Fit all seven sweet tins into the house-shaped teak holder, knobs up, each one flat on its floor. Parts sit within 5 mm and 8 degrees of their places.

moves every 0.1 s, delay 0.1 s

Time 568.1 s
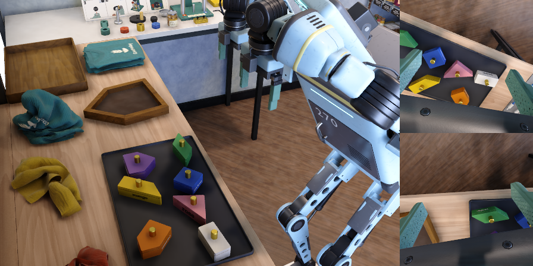C538 R529666548499600499551500414110e549613623 L540650477500600500551500414110e595619429

hold
B500499500
B501497498
B503493496
B504490495
B505487494
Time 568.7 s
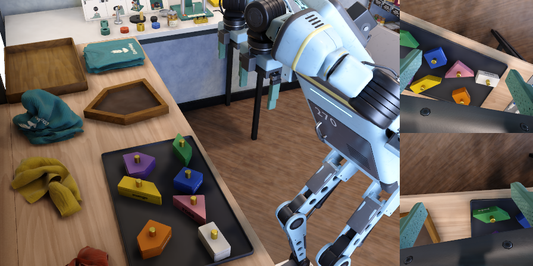C538 R528665549499600499550500414110e549613624 L539650478500600500550500414110e593619430

B506483492
B507480490
B508478488
B509475487
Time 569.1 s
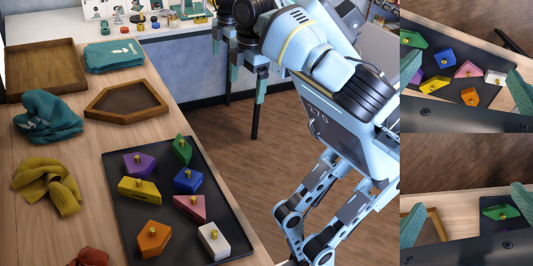C538 R523666557499600499548500412110e545613631 L532650485500600500548500412110e586619436

B510472486
B510470485
B511468483
B512466482
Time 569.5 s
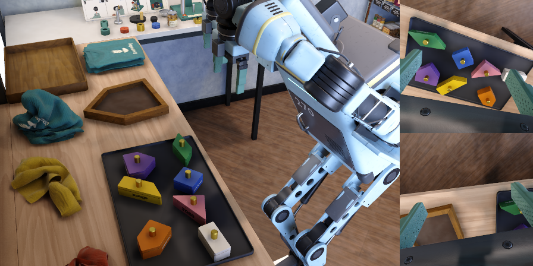C538 R515666569499600499545500411110e540613642 L520650497500600500545500410110e572619446

B513464482
B513463481
B513461480
B513461480
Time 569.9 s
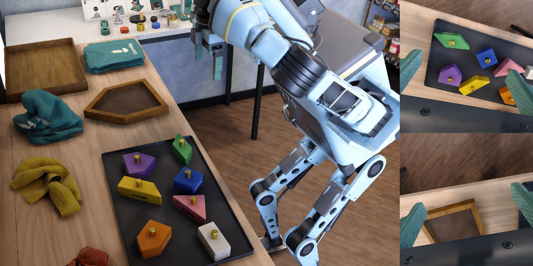C538 R505666586499600499540500408110e534613658 L506650514500600500540500408110e555619460

B514460480
B514460480
B514460480
B514461480
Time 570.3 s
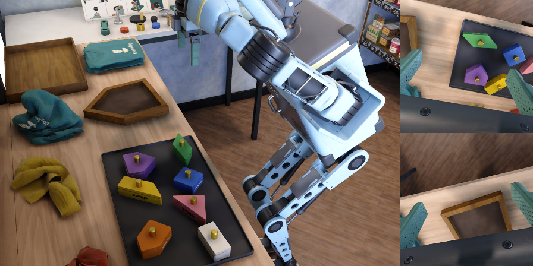C538 R495666606499600499534500406110e529613676 L492650534500600500534500406110e538619477

B513462480
B513462480
B513463481
B513464482
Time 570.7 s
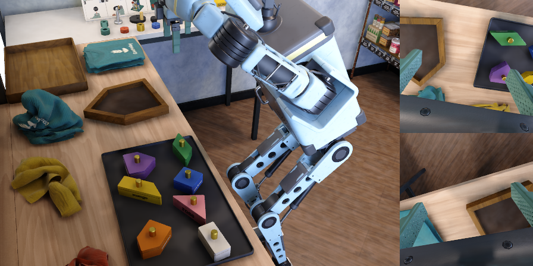C538 R487666626499600499528500404110e524613693 L479650554500600500528500404110e522619494

B512467483
B511469484
B510470485
B509472486
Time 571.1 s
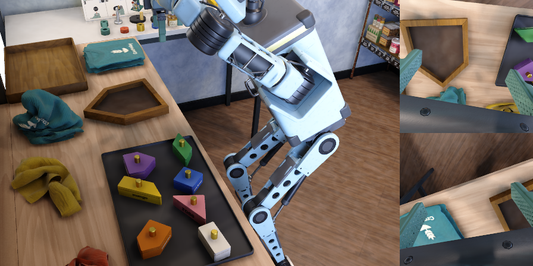C538 R480666644499600499523500403110e521613709 L469650572500600500523500403110e508619510

B509475488
B508479489
B507482491
B505485492
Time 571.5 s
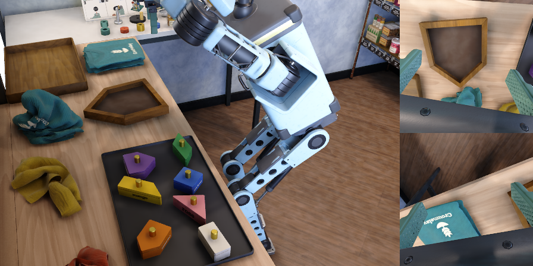C538 R476666657499600499520500402110e519613721 L462650586500600500519500402110e499619523

B504487493
B503491495
B503494497
hold
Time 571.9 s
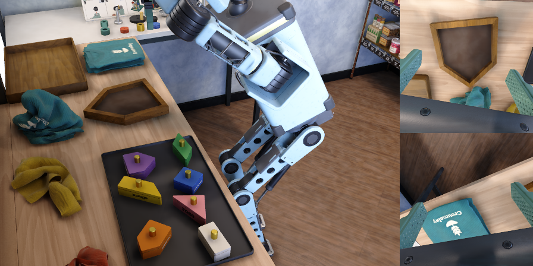C538 R474666664499600499518500402110e519613727 L459650594500600500517500402110e494619529

hold
hold
hold
hold
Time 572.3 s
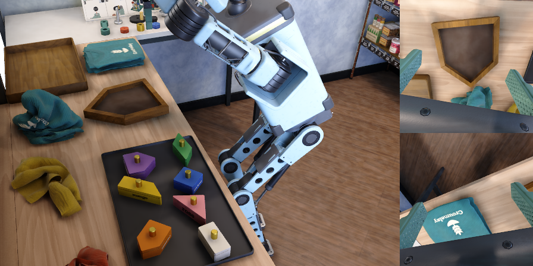C538 R474666664499600500517500402110e519613727 L458650594500600500517500402110e493619530

hold
L503503492500499500460
L506506482500497500460
L511511469500495500460
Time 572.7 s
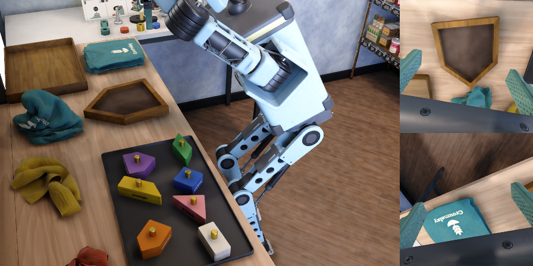C538 R473666665499600500517500402110e519613727 L459650593500600500518500402104e494619528

L515517457500493500460
L518521448500491500460e517510444
L520524445500490500470e522512443
L520526446500490500500e525516445
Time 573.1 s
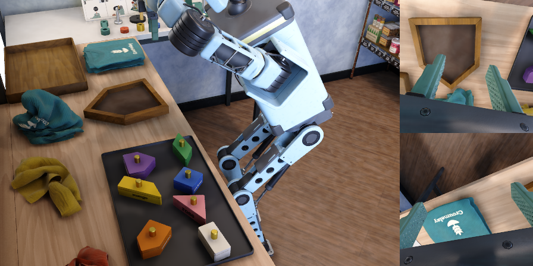C538 R473666665499600499517500402110e519613727 L465657576500600500527500404047e498623510

L519528447500489499500e526520449
L517528450500490499500e528521454
L517530452500490499500
L517532454500490500500
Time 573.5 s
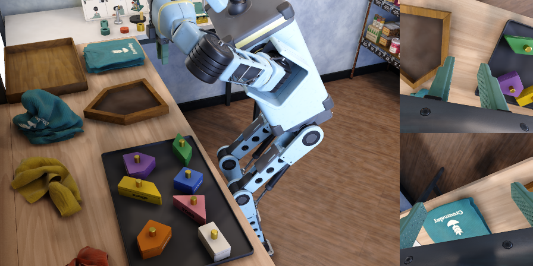C538 R474666665499600499517500402110e519613727 L474668554500600500542500409031e510630488

L516533455499490500500
L515534457499490499500e533527469
L514535460500490499500e535526473
L513537462500490500500e536527476
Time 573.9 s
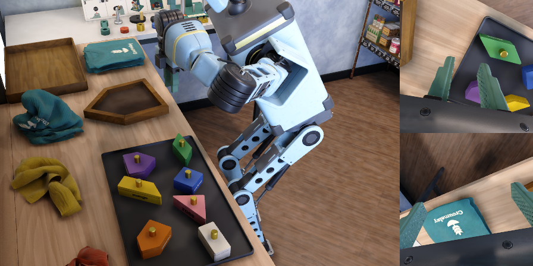C538 R474666665499600500517500402110e519613727 L481683535500600500555500416031e525642472

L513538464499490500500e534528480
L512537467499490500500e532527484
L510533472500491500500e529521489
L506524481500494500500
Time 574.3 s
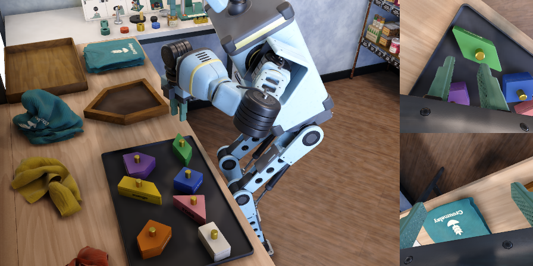C538 R474666665499600500517500402110e519613727 L488699519500600500567500426031e540654464

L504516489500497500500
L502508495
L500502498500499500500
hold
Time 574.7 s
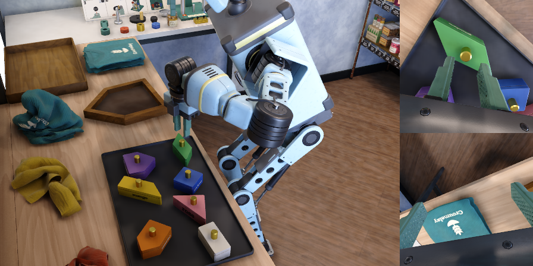C538 R474666665499600500517500402110e519613727 L490707514501600500571500430031e547659462

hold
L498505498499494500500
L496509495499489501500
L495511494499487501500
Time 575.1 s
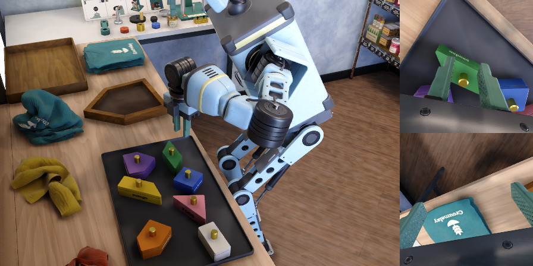C538 R474666665499600500517500402110e519613727 L489707513500600500574499433031e546659462

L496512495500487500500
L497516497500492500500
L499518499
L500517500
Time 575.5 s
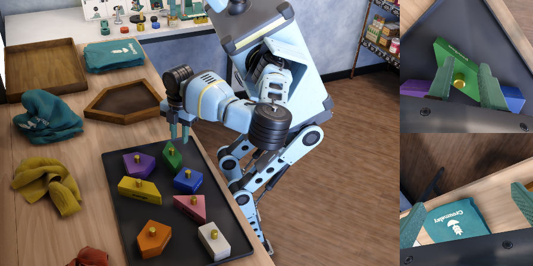C538 R474666665499600500517500402110e519613727 L488713511500600499584500446031e547661461

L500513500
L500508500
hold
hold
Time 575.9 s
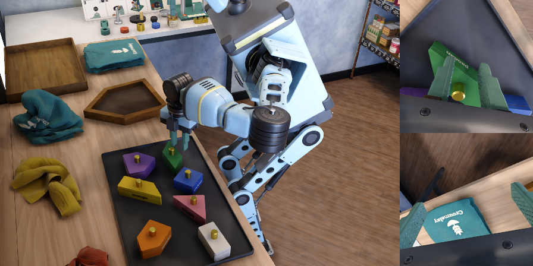C538 R474666665499600500517500402110e519613727 L488719511500600499584500446031e547663461

hold
L500487500
L500476500500499500500
L499478498
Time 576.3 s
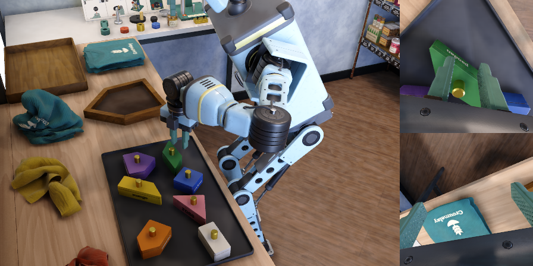C538 R474666665499600500517500402110e519613727 L488715511500600499584500446031e547662461

L497489495500498500500
L494496491500497500500
L491498488500496500500
L490499487500495500500
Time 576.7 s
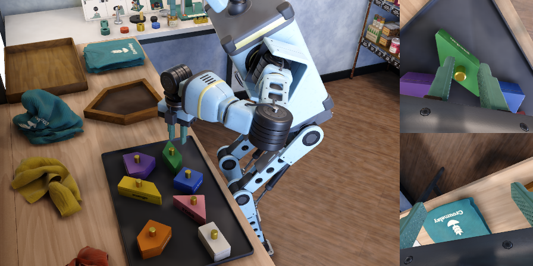C538 R474666665499600500517500402110e519613727 L486710508500600499586500449031e547661461

L491501488500495500500
L493502491500496500500
L495503494
hold
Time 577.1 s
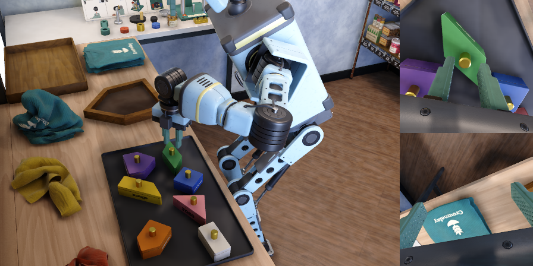C538 R474666665499600500517500402110e519613727 L483711504500600499589500454031e547661461

L500501499
hold
hold
L500508500
L500516500
